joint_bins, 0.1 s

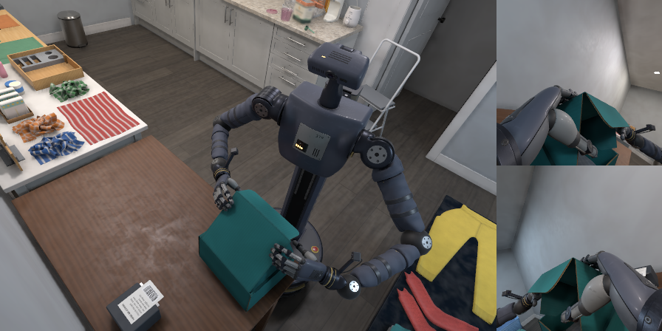R joints -10 45 -17 127 -16 10 115, 427 -101 234, 23 97 -12, 83 -13 54, 96, tips 15 -12 123, 21 106 124, 4 106 125, -13 107 121, -28 104 102. L joints 28 51 -42 95 -13 48 132, 483 119 235, -27 -95 -12, -79 30 -54, 96, tips 15 12 123, 22 -105 124, 4 -106 125, -13 -107 121, -28 -104 102. Torso joints 703. Base. Camera 993 201 1057, -63 -32 -71, -55 83 11

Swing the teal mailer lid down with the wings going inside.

127 129 127 131 129 124 129 255 128 128 128 128 128 128 128 128 128 128 128 128 128 128 128 128 131 127 132 128 124 132 255 128 128 128 128 128 128 128 128 128 128 128 128 128 128 128 128 128 128 128
